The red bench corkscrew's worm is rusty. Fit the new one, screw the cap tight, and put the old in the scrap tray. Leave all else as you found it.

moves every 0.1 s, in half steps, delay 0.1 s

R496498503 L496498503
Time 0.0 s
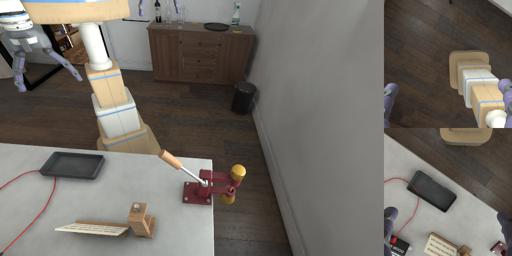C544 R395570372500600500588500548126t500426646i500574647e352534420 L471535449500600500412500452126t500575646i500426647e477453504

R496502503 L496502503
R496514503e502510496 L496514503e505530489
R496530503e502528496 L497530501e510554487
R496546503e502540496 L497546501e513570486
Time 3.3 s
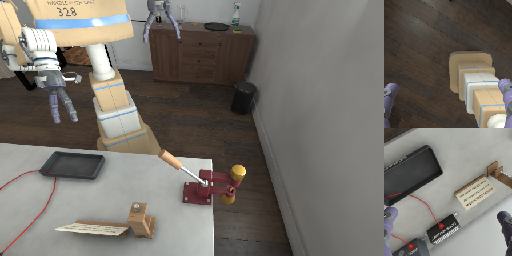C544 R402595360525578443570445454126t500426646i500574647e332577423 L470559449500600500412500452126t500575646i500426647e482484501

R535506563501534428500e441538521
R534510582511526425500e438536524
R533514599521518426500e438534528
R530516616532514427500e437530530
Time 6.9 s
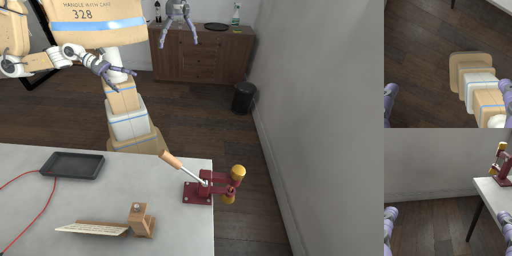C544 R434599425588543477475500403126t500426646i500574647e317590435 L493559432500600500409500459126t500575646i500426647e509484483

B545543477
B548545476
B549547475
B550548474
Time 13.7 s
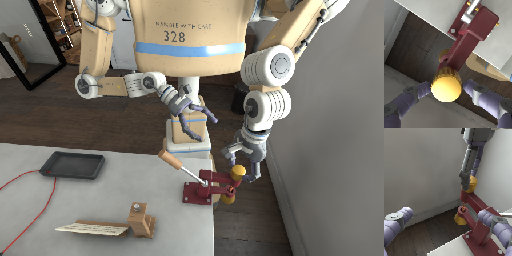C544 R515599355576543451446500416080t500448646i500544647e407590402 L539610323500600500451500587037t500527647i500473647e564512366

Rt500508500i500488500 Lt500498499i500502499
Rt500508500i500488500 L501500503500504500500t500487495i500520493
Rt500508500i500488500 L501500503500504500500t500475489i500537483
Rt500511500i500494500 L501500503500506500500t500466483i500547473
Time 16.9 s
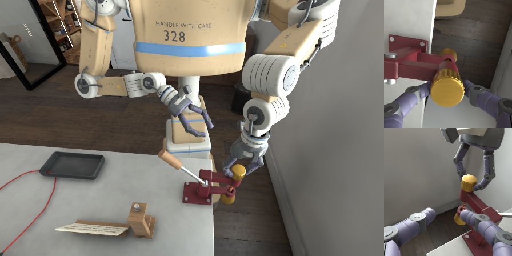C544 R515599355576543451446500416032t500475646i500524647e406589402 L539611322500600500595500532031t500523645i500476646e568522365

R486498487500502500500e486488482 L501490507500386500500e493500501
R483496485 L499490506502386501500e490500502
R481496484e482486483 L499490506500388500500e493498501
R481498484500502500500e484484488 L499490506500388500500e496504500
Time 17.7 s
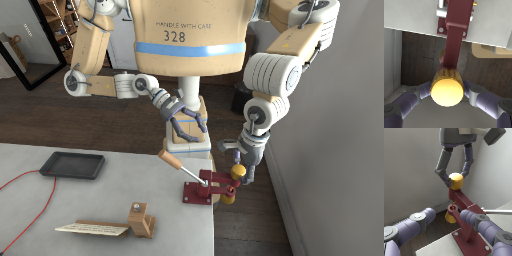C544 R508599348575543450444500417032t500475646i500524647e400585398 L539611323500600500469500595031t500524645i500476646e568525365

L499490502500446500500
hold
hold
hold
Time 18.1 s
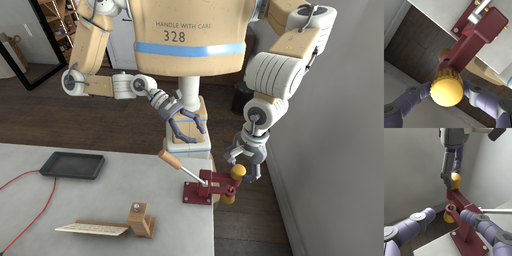C544 R508599348575543450444500417032t500475646i500524647e400585397 L539611323500600501441500581031t500524645i500476646e567526365

hold
hold
R503498504
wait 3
L500492500t500483494i500526490
L500494500t500501500i500501500
L500496500497504501500t500502500i500498500
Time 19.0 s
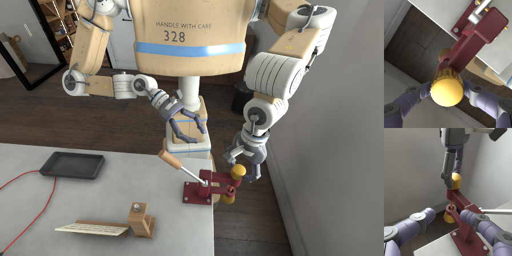C544 R508599348575543450444500417032t500475646i500524647e400585397 L539611323500600501441500581032t500524645i500476646e567526365

L501498503499510502500t500503500i500496500
L501498503500538500500t500504500i500495500
L503498504500570500500t500505500i500495500
L500496504500598500500t500503500
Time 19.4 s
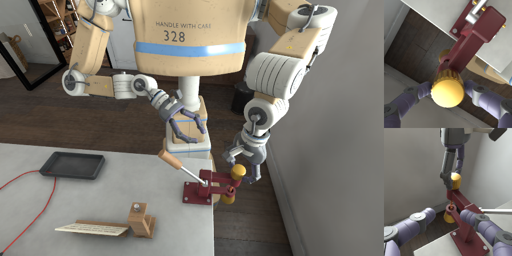C544 R508599348575543450444500417032t500475646i500524647e400585397 L539611323500600500456500590041t500529646i500471646e567525365

L502498505500610500500i500498500
L502498505500616500500
L503498504500616500500e493476501
L502496505500618500500
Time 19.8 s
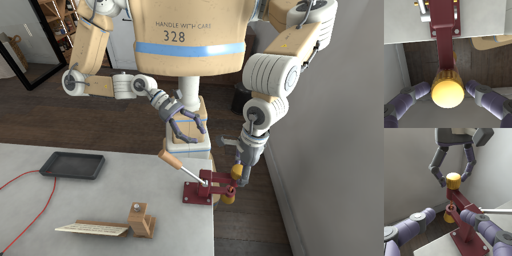C544 R508599348575543450444500417032t500475646i500524647e400585397 L539611323500600500531500595046t500531646i500469646e567522365

L503496504500616500500
L501496503500616500500
L501498503500614500500
L502498505500618500500
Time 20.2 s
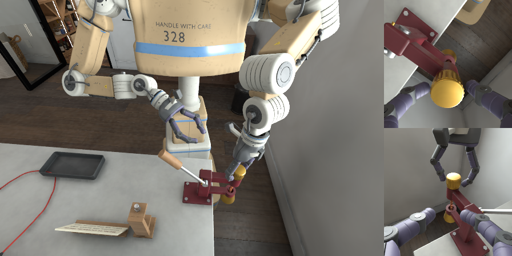C544 R508599348575543450444500417032t500475646i500524647e400585397 L539611323500600500591500542046t500531646i500469646e566517365

L502496505500616500500e498496499
L501496503500616500500
L501498503500618500500e498504499
L503498504500618500500e500504500
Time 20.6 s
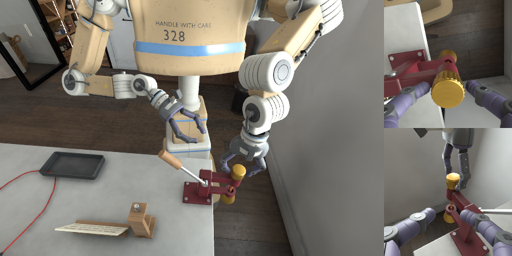C544 R508599348575543450444500417032t500475646i500524647e400585398 L539611323500600500593500462046t500531646i500469646e566516366

L503498504500618500500e501508498
L501496503500618500500e499504497
L501498503500616500500
L502498505500616500500e497504501
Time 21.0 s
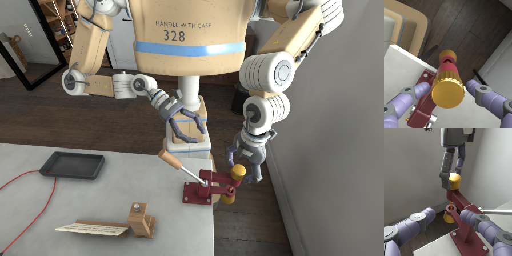C544 R508599348575543450444500417032t500475646i500524647e400585398 L539611323500600500534500406046t500531646i500469646e566516366

L503496504500616500500e501506498
L503498504500616500500
L502496501500616500500e494498499
L500498504500618500500e496506498
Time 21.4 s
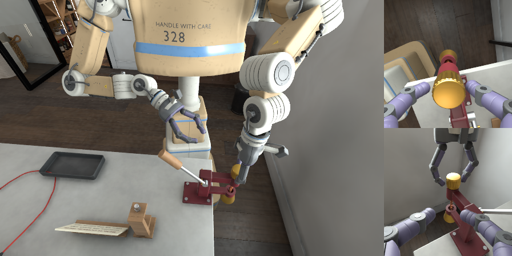C544 R508599348575543450444500417032t500475646i500524647e400585397 L539611323500600500454500411046t500531646i500469646e566516366

L500498504500616500500e498504499
L503496504500618500500e498504499
L503498504500618500500e498506499
L501496503500618500500e499504497
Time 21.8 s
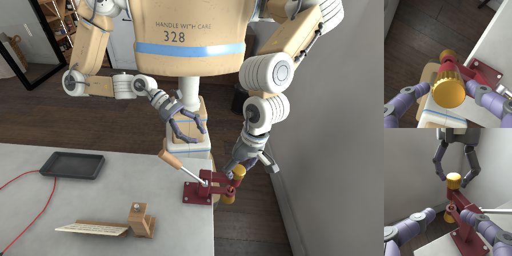C544 R508599348575543450444500417032t500475646i500524647e400585397 L539611323500600500404500473046t500531646i500469646e566516366

R501498503 L501498503500616500500
L501498503500616500500
L501496503500616500500
L502496505500608500500
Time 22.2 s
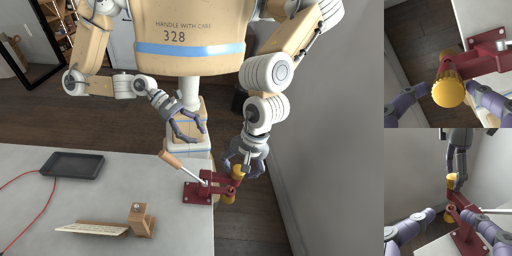C544 R508599348575543450444500417032t500475646i500524647e400585397 L539611323500600500415500553046t500531646i500469646e564513366

L503496504499588502500e495492502
L503498504499556502500
hold
hold
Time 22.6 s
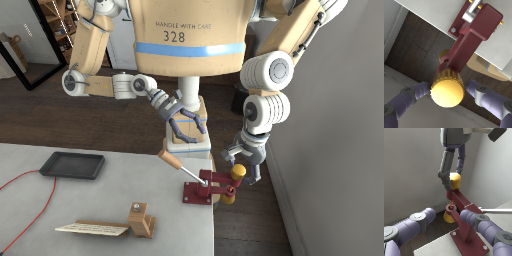C544 R508599348575543450444500417032t500475646i500524647e400585397 L539611323500600500453500588046t500531646i500469646e564511366

hold
L501498503500500500500t500496500i500505500
L501498503500502500500
L501498503500504500500t500496500i500505500
L503496504500504500500t500496500i500505500
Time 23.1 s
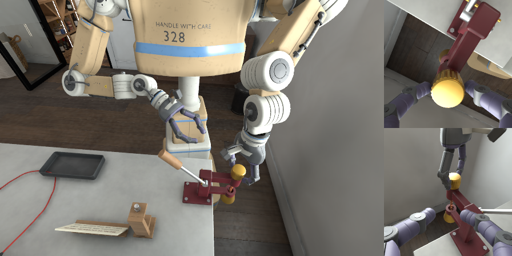C544 R508599348575543450444500417032t500475646i500524647e400585397 L539611323500600500454500589039t500528646i500473646e564512366

Lt500496500i500505500
L502498505500502500500t500501500i500501500
L501498503500504500500t500489496i500518494
L501498503500498500500t500476491i500535484
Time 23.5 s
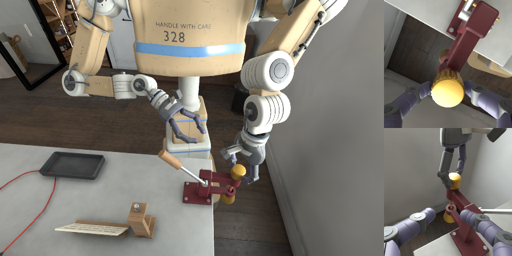C544 R508599348575543450444500417032t500475646i500524647e400585397 L539611323500600500456500590036t500527646i500474647e564511366

L500496504500470500500t500468485i500545474
L500496504500436500500i500543475
L501496503500408500500t500469485i500545474
L503494504500394500500
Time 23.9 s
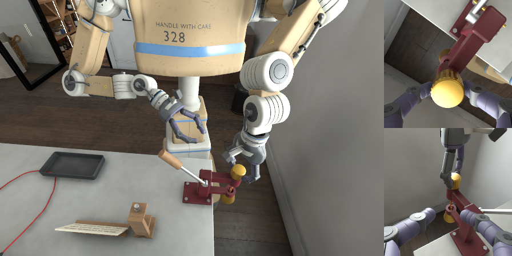C544 R508599348575543450444500417032t500475646i500524647e400585397 L539611323500600500433500574031t500524645i500476646e565513366

L503494504498390499500
L503494504498390499500
L503494504500390500500
L504494502499390502500
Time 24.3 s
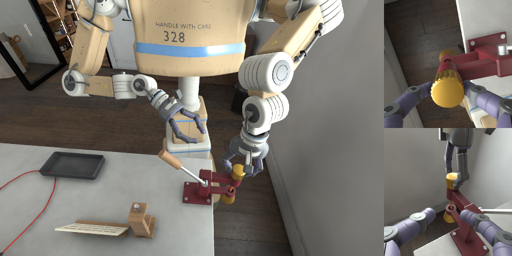C544 R508599348575543450444500417032t500475646i500524647e400585397 L539611323500600500400500505031t500524645i500477646e566518365

L504494502500390500500
L504494502500388500500
L503494504500390500500
L503494504498388499500e497510501
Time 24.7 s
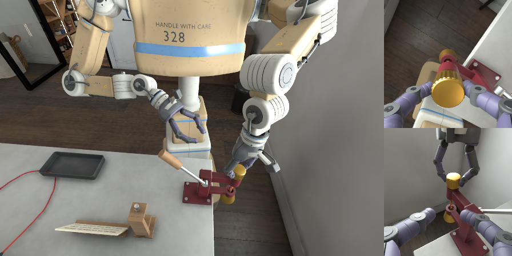C544 R508599348575543450444500417032t500475646i500524647e400585397 L538611323500600500425500434031t500524645i500477646e567522365

L505492504500388500500e497498501
L505492504500390500500e496496498
L505492504500388500500e496494500
L505492504500388500500e496498498
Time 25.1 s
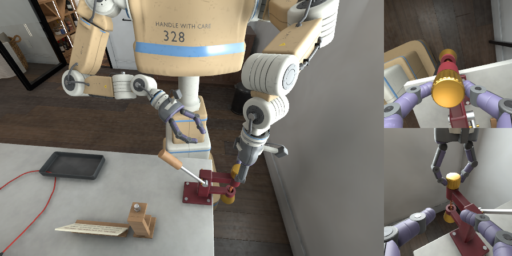C544 R508599348575543450444500417032t500475646i500524647e400585397 L538611323500600500494500400031t500524645i500477646e567522365

L505492504500388500500e495500502
L505492504500388500500e495502502
L505492504500390500500e496498500
L505492504500390500500e496498500
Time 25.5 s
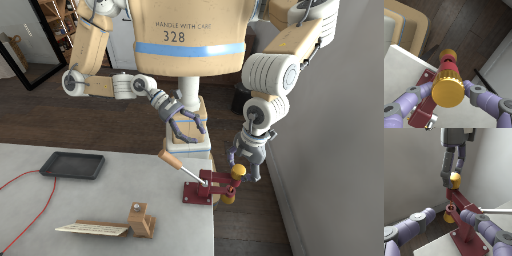C544 R508599348575543450444500417032t500475646i500524647e400585397 L538611323500600500567500426031t500524645i500476646e568522365

L504492506500390500500e496498500
Re501500498 L504490506500390500500e493500501
L504490506500388500500e496498500
Re501504494 L504490506500390500500e493498501
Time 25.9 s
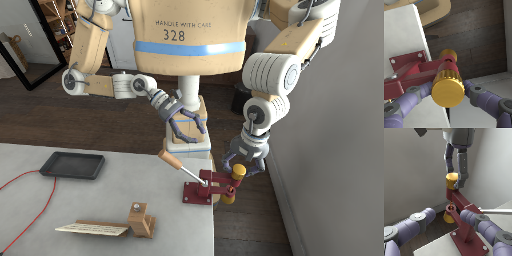C544 R508599348575543450444500417032t500475646i500524647e400585398 L539611323500600500600500494031t500524645i500476646e568522365

L504490506500388500500e496494500
L502490505500390500500e494496499
L502490505500388500500e493498501
L502490505500390500500e493498501
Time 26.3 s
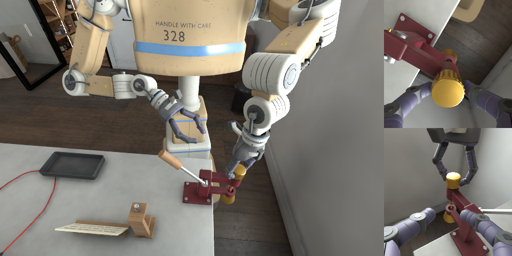C544 R508599348575543450444500417032t500475646i500524647e400585398 L539611323500600500575500566031t500524645i500476646e568522365

L502490505500386500500e493496501
L502490505500386500500e494500499
L502488505500390500500e495506497
L502488505500390500500
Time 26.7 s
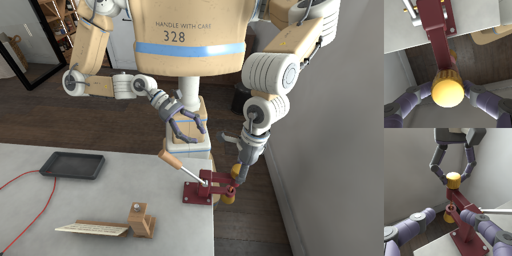C544 R508599348575543450444500417032t500475646i500524647e400585398 L539610323500600500507500600031t500524645i500476646e568522365

L503490504500398500500
L501488503500414500500
L503488504500448500500
hold
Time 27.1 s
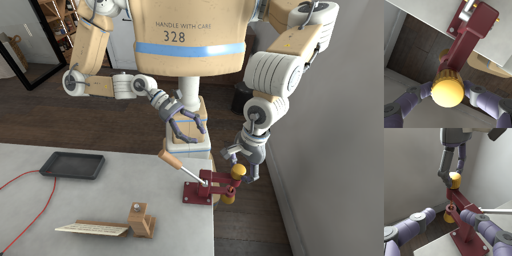C544 R508599348575543450444500417032t500475646i500524647e400585398 L539610323500600500444500583031t500524645i500477646e567525365

hold
hold
L503492504t500483494i500525490
L503494504500504500500t500501500i500501500
Lt500502500i500498500
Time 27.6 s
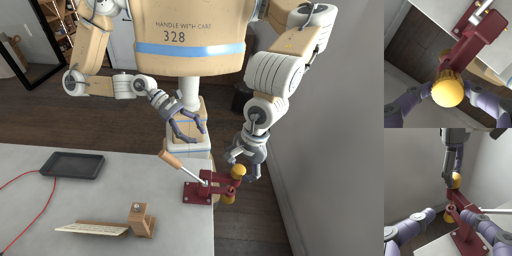C544 R508599348575543450444500417032t500475646i500524647e400585398 L539610323500600500441500581032t500525645i500476646e567525365

L500498504500510500500t500503500i500496500
L500500504499538502500t500504500i500494500
L502500505499570502500t500505500i500494500
L502498505500596500500t500503500i500496500
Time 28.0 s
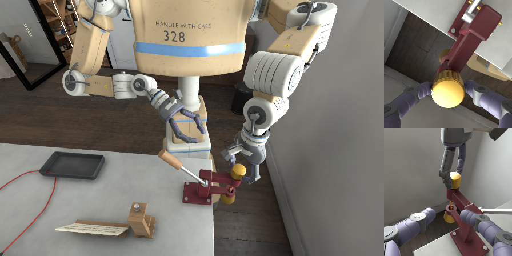C544 R508599348575543450444500417032t500475646i500524647e400585398 L539610323500600500463500593043t500530646i500471647e568524365

L502498505500610500500e494478499
L502496505500616500500
L502496505500616500500
L500498504500618500500
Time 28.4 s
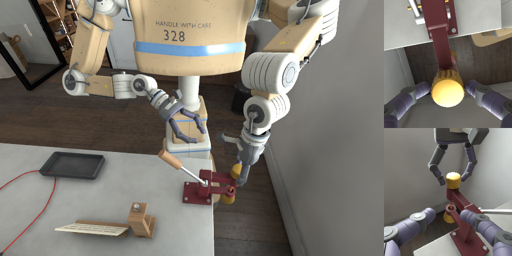C544 R508599348575543450444500417032t500475646i500524647e400585398 L539610323500600500540500592046t500532645i500469647e567520365

L501498503500618500500
L503496504500618500500
L503496504500616500500
L503496504500618500500e496492500
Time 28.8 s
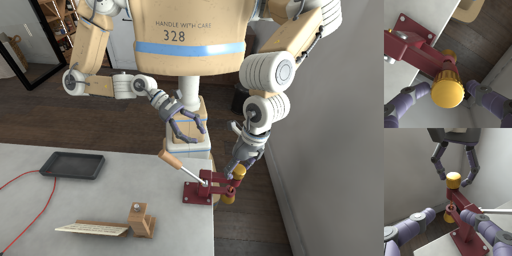C544 R508599348575543450444500417032t500475646i500524647e400585398 L539610323500600500594500533046t500532645i500469647e566516365

L501498503500618500500
L501498503500618500500e498502499
L501496503500616500500e498504499
L503498504500616500500e498508499
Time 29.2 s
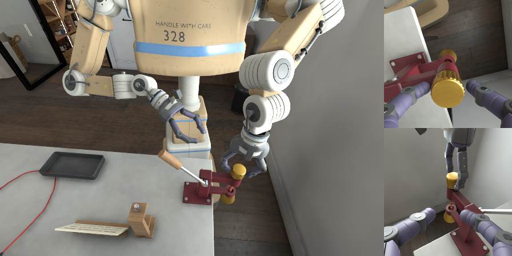C544 R508599348575543450444500417032t500475646i500524647e400585398 L539610323500600500588500452046t500532645i500469647e566516366

L503496504500616500500e498504499
L502498505500618500500
L501498503500618500500e496504498
L501496503500618500500e499508497
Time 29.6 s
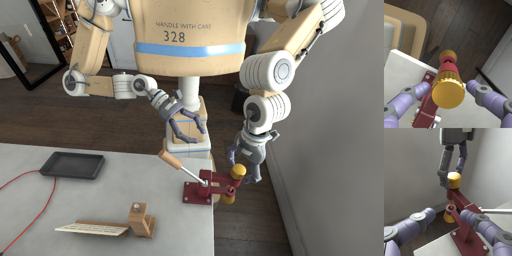C544 R508599348575543450444500417032t500475646i500524647e400585398 L539610323500600500525500403046t500532645i500469647e566515366

L503498504500618500500
L503498504500620500500e496500500
L500498504500620500500e498502499
L500498504500618500500e501506498
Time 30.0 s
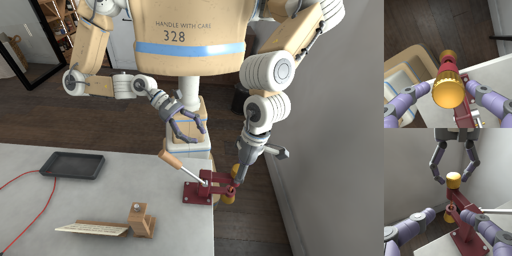C544 R508599348575543450444500417032t500475646i500524647e400585398 L539610323500600500445500416046t500532645i500469647e566515366

L501496503500616500500e499506497
L503496504500618500500
L503498504500618500500e498498499
L501498503500618500500e498502499
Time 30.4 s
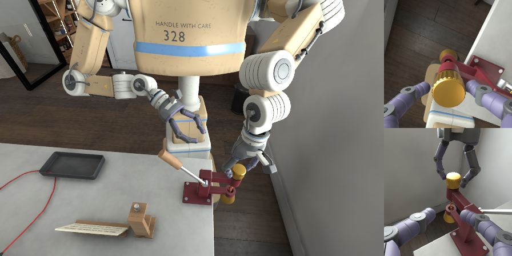C544 R508599348575543450444500417032t500475646i500524647e400585398 L539610323500600500401500483046t500532645i500469647e566515366

L501498503500618500500e498504499
L501496503500618500500
L501496503500618500500
L503498504500606500500
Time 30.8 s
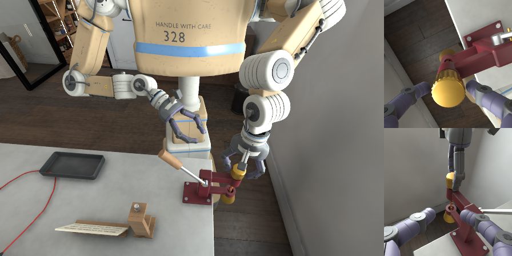C544 R508599348575543450444500417032t500475646i500524647e400585398 L539610323500600500421500561046t500532645i500469647e565513366

L503498504500588500500
L501498503499554502500
L500496504499522502500
L503496504
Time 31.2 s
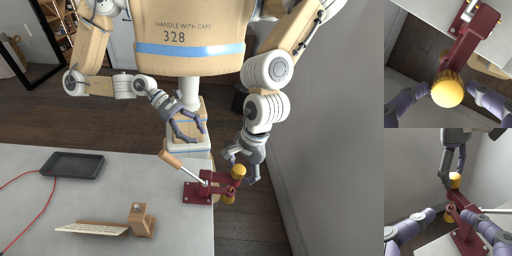C544 R508599348575543450444500417032t500475646i500524647e400585398 L539610323500600500453500588046t500532645i500469647e564511367

hold
Lt500496501i500505500
L501498503500500500500
L501498503500502500500t500496500i500505500
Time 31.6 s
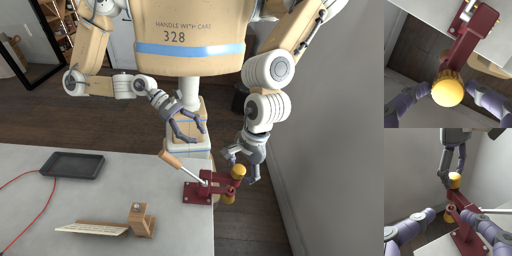C544 R508599348575543450444500417032t500475646i500524647e400585398 L539610323500600500453500588040t500529646i500472647e564511367

L500498504500504500500t500495500i500505500
Lt500494500i500505500
L503496504500504500500i500501500
Lt500489496i500518494
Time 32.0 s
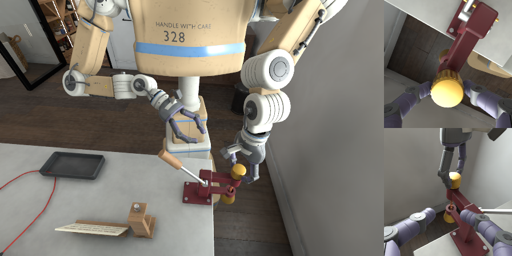C544 R508599348575543450444500417032t500475646i500524647e400585398 L539610323500600500455500589035t500525647i500474647e564510367

L503498504500504500500t500477490i500535484
L501498503500498500500t500468484i500547473
L501496503500470500500i500545474
L501496503500436500500t500468484i500546473
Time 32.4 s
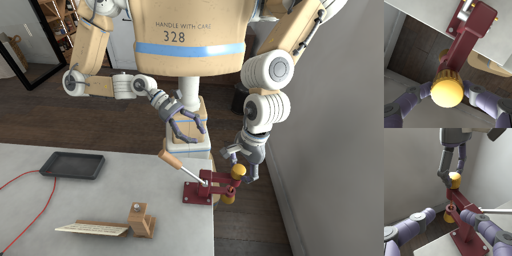C544 R508599348575543450444500417032t500475646i500524647e400585398 L539610323500600500450500587031t500523646i500476646e564511366

L503496504500410500500i500546474
L503494504500396500500
L504494502500390500500
L504494502498386499500
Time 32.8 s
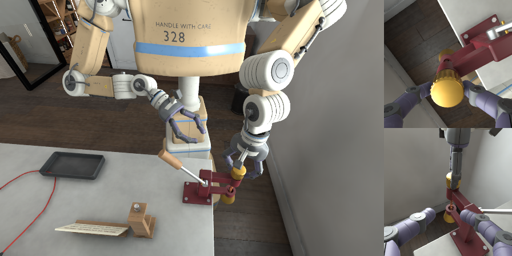C544 R508599348575543450444500417032t500475646i500524647e400585398 L539610323500600501407500535030t500524646i500476646e566515366

L504494502498386499500
L504494502500390500500
L504494502500390500500
L505494503500388500500
